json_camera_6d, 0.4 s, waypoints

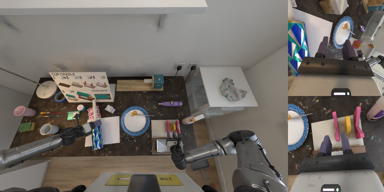R 195 281 694, -1 -44 90, 100 -1 1, 30. L -329 193 680, 53 -18 83, 73 -40 -56, 43. Base. Head 0 69. Camera 865, 0 -36 -93
{"right": {"position": [0.195, 0.281, 0.694], "rotation": [-0.010, -0.898, -0.440, 1.000, -0.014, 0.006], "gripper": 0.030}, "left": {"position": [-0.329, 0.193, 0.680], "rotation": [-0.428, -0.900, 0.078, 0.730, -0.395, -0.558], "gripper": 0.043}, "base": [0.000, 0.000, 0.000], "head": [0.000, 1.199]}

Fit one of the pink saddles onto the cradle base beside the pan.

{"right": {"position": [0.196, 0.282, 0.694], "rotation": [-0.010, -0.898, -0.439, 1.000, -0.014, 0.004], "gripper": 0.030}, "left": {"position": [-0.383, 0.181, 0.695], "rotation": [-0.287, -0.926, 0.246, 0.712, -0.378, -0.592], "gripper": 0.043}, "base": [0.000, 0.000, 0.000], "head": [0.000, 1.199]}
